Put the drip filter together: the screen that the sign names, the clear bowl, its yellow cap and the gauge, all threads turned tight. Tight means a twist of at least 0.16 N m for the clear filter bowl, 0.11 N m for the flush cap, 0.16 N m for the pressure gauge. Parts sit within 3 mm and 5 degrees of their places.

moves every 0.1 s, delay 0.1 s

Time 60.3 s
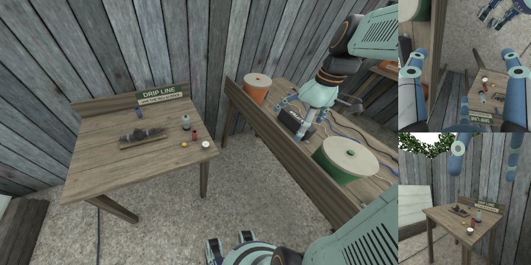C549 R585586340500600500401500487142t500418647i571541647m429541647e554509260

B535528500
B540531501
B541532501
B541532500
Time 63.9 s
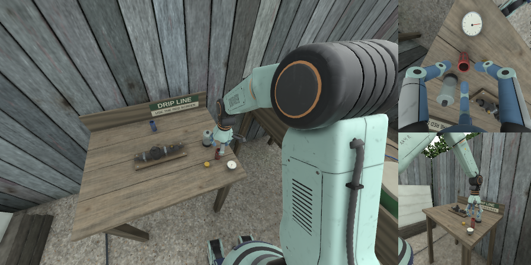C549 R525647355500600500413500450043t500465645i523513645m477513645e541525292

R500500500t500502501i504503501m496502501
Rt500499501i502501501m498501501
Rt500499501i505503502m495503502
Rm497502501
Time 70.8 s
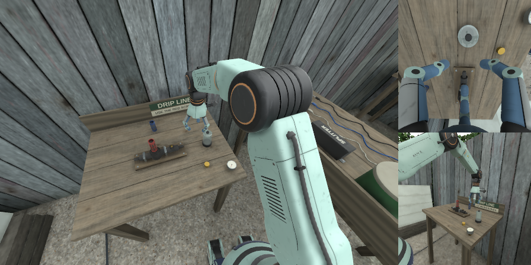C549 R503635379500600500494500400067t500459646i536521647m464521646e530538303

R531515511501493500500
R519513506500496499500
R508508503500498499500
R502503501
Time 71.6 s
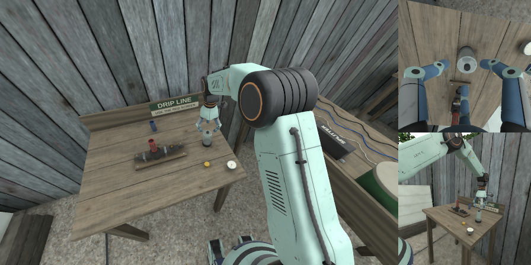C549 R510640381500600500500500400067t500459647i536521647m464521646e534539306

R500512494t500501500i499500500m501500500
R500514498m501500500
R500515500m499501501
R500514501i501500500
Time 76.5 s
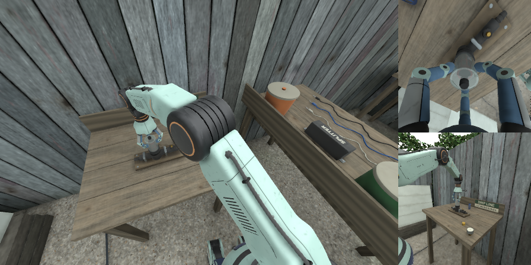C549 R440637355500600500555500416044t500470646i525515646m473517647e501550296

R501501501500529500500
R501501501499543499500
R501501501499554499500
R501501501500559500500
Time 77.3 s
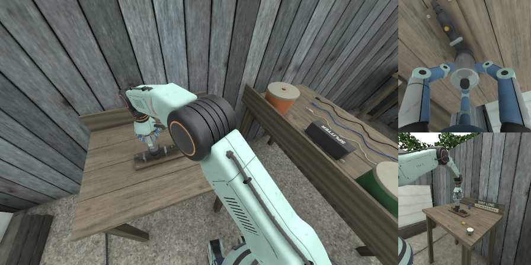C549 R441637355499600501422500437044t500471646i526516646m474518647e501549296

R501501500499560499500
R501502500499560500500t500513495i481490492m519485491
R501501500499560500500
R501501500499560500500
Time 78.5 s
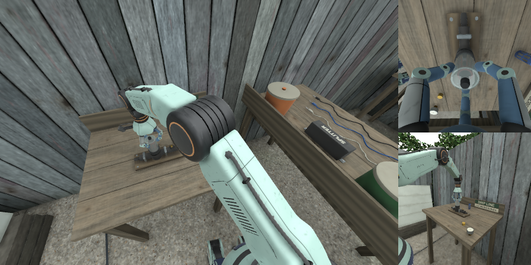C549 R440637354500600500540500592044t500471646i526515646m475517646e501550296

R501501501499560499500
R501501501500559499500
R501501500500559500500
R501501500500560500500
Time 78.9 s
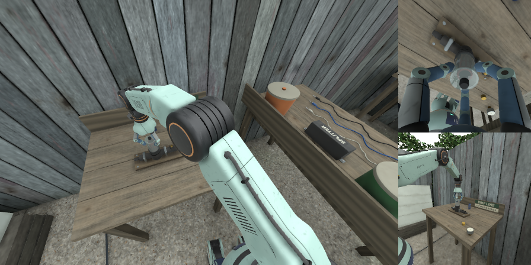C549 R440637355500600500599500516044t500470646i525515646m474516646e500550296

R500501501499558500500
R500501501499548500500
R501501500500535500500t500512496i486494495m515490494
R501501500500514499500t500504499i495498499m506497499
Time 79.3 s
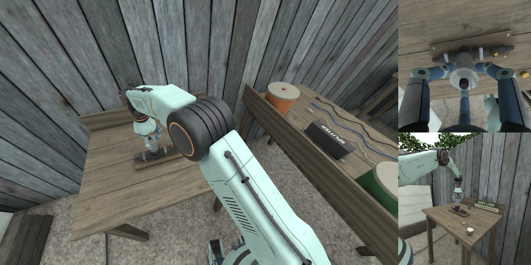C549 R440637355499600500590501457044t500470646i525515646m473516646e500550296

R501500499500493499500t500499500i501500500m500501500
R501500499500468500500t500497500i503501500m498502500
R501501499501449500500t500495500i505502500m497503500
R500501499501441500500t500494500i507504500m495503500
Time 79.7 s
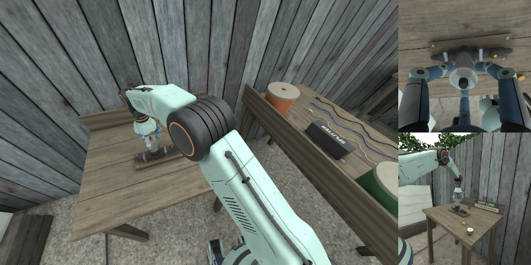C549 R440638355500600500600500496051t500465646i527516646m471517647e501550296

R500500499500440500500t500494500
R500500500500440500500t500498500
R500500501500440501500
R500500500500440501500
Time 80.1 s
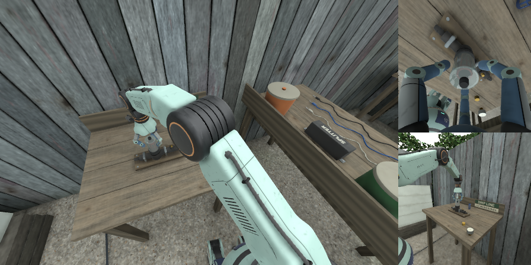C549 R440638354500600500566500575061t500461646i533519646m467519647e501550296

R500499500501440500500i500500501
R500500500501440500500
R500500500500439500500
R500500500500440500500
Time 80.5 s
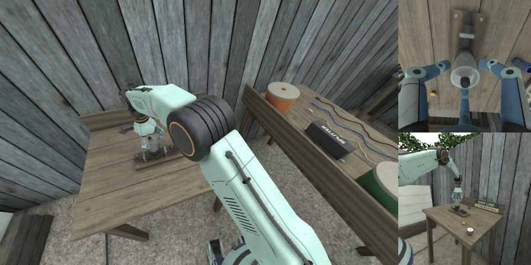C549 R440638354500600500482500598061t500462646i533520647m467520647e501550296

R500500500500440500500
R500500500501441500500
R500500500501440500500
R500500500500440500500
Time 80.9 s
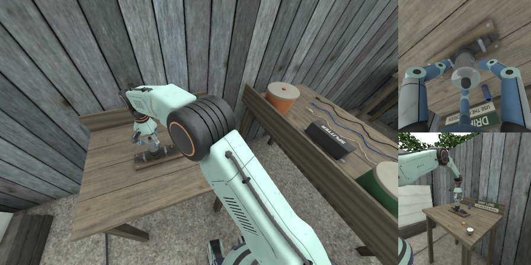C549 R440637355500600500407500537061t500462646i533520647m467520647e501550296

R500500500500440500500
R500500500500440500500
R500500500501440500500
R500500500501440500500
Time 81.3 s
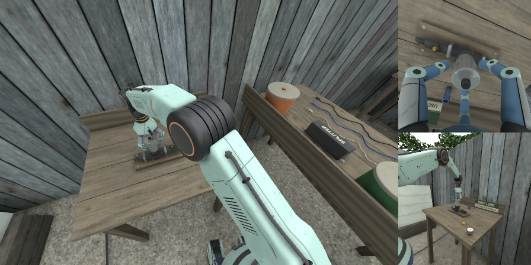C549 R440638355500600500408500461061t500462646i533520647m467520647e501550296

R500500500500440500500
R500500500500440500500
R500500500500440500500
R500500500501440501500
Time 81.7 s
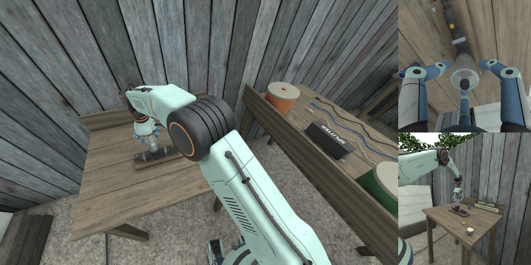C549 R440638354500600500485500401061t500462646i533520647m467520647e500550296

R499500500501441501500t500504500i495497500m504497500
R500500500500448500500
R500500500500457500500t500504500i495497500m504497500
R500500500500475500500t500504500i495497500m504498500
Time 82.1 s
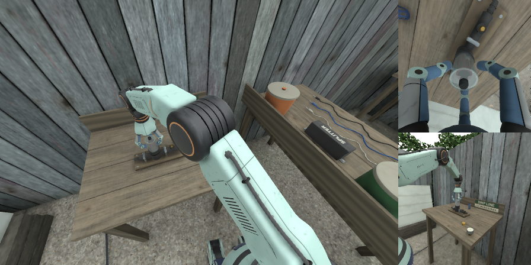C549 R440638354500600500549500413052t500465646i529517647m470517647e501550296

Rt500504500i495497500m504498500
R500500500500499500500t500504501i495497500m505498500
Rt500499500i498498500m501500500
Rt500505498i492495497m508496497
R500501500500502500500t500511496i485491493m515491494
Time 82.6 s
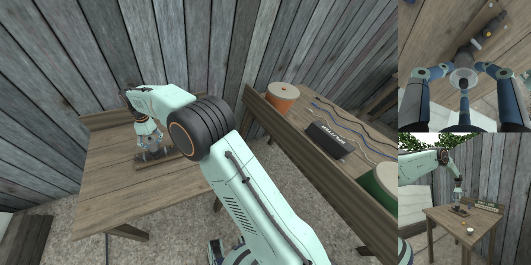C549 R440637354500600500555500417048t500467647i526515647m472516647e500550296

R500501500500513500500t500517494i480488490m521488491
R500500500500528500500
R500500500500543500500t500515495i481490491m519488492
R500500501500553500500
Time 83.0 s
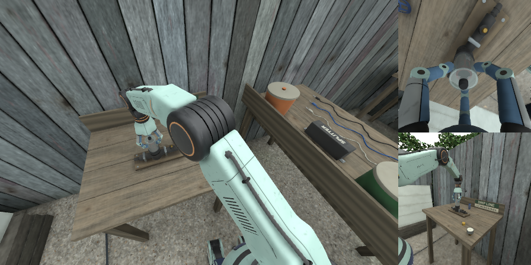C549 R440638354500600500529500404044t500469646i525514646m474516646e501550296

R500500501500557499500
R500500501499559499500i481489491
R500500501499559500500
R501500501500559500500
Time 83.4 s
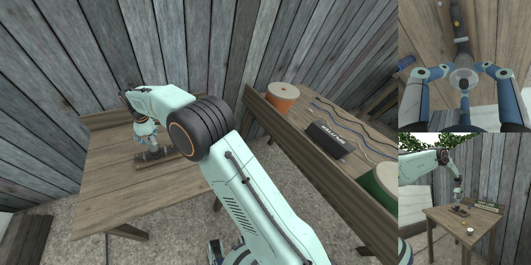C549 R440638354500600500446500416044t500469646i525515646m474516646e501550296

R501500501500559500500
R501500501499560500500i480489491m518486491
R501500501499560500500
R502500501499559499500
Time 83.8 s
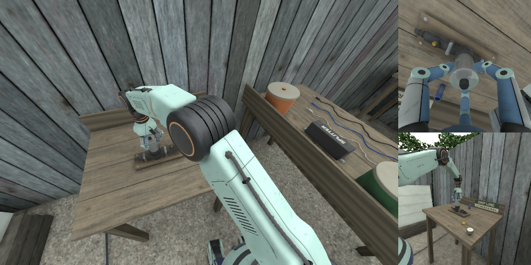C549 R440638354500600500401500489044t500470646i525515647m474517646e501550296

R502500501499559499500
R502500501499559500500
R502500501500559500500
R502500501500559500500
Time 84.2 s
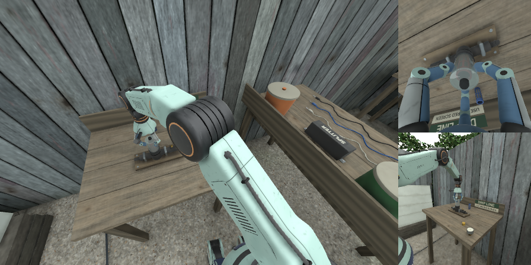C549 R440638354500600500428500569044t500469646i525515647m474517646e501550296

R502500501499559500500i479490491m516485492
R503500500499560500500
R503500500499560499500
R502500500499559499500
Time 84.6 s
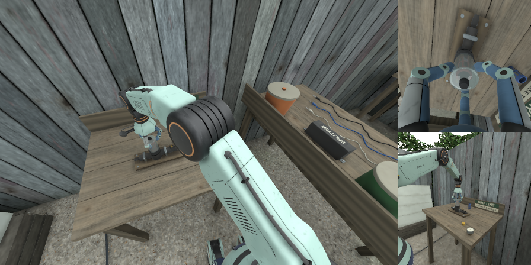C549 R440638354500600500509500600044t500469646i525514647m474516646e500550296

R502500500500559500500
R502500499500559500500
R502500499499559500500
R502500499499559500500
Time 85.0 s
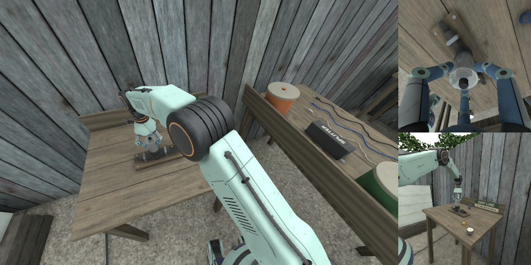C549 R440638355500600500588500547044t500468646i525514647m473515646e501550296

R501500499499559500500
R501500499499557499500
R500500499500548499500
R500500499500535500500t500512496i485493494m513490495
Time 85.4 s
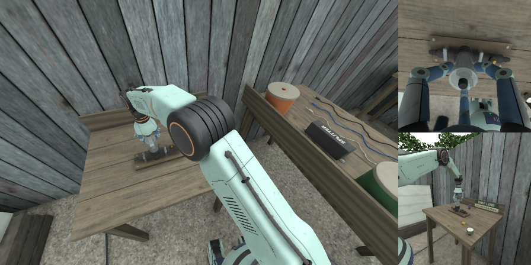C549 R440638355500600500597500475044t500468646i524514646m473514646e500551296

R500500499500514500500t500504499i495497499m505497499
R500500499500493500500t500499500i501500500m500501500
R500500499500469500500t500497500i503501500m498502500
R500500500500450500500t500495500i504502500m496503500
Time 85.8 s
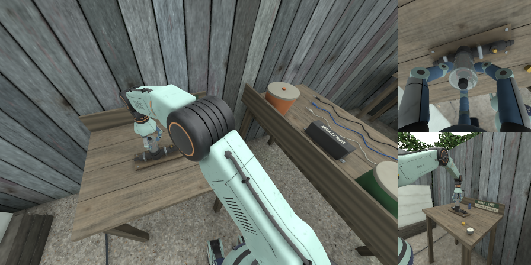C549 R440638355500600500594500466047t500466647i526515647m472515647e501550296

R500500500500441500500t500494500i509505500m494504500
R500500500500440500500t500496500i509505499m496503500
R500500500501440501500t500499500i505503499
R499500500501441501500i501501500
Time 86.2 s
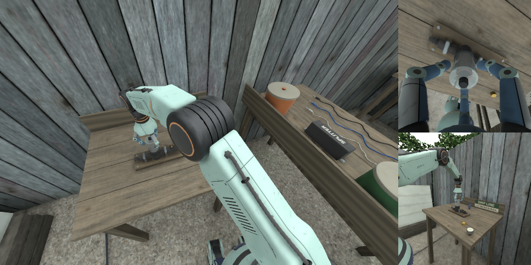C549 R440638354500600500587500550061t500461646i534519647m467519647e501550296

R500500500500440500500
R500500500500440500500
R500500500500440500500
R500500500501440500500
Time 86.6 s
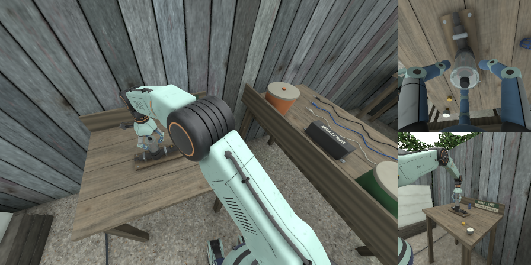C549 R440638354500600500515500599061t500461646i534520647m467519647e500550296

R500500500501441500500
R500500500500440500500
R500500500500440500500
R500500500500440500500
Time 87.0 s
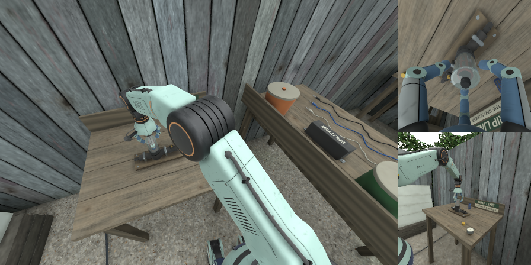C549 R440638354500600500432500574061t500461646i534520647m467519647e500550296

R500500500500440500500
R500500500500441500500
R500500500501440501500
R500500500501440501500
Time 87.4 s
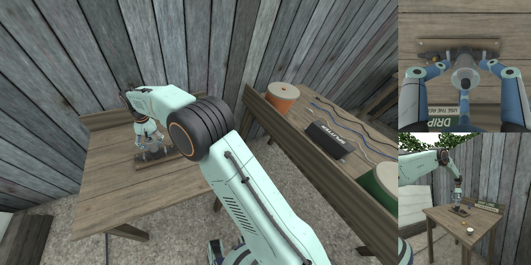C549 R440638354500600500402500482061t500461646i534520647m467519647e501550296

R500500500501440500500
R500500500501440500500
R500500500500440500500
R500500500500440500500
